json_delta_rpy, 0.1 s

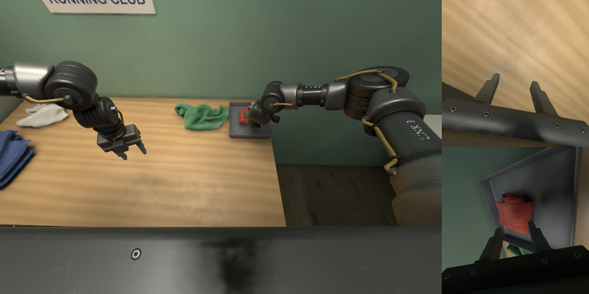R 671 -147 940, 65 -1 -76, -76 1 -65, 47. L 420 318 1008, 0 -1 -100, 35 -94 1, 59. Base. Head 0 57. Camera 120 0 1518, 54 0 -84, 0 -100 0

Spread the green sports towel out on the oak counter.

{"right": {"position": {"x": -6.0, "y": 0.8, "z": 7.3}, "rotation": {"roll": -0.1, "pitch": 0.9, "yaw": 0.4}}}
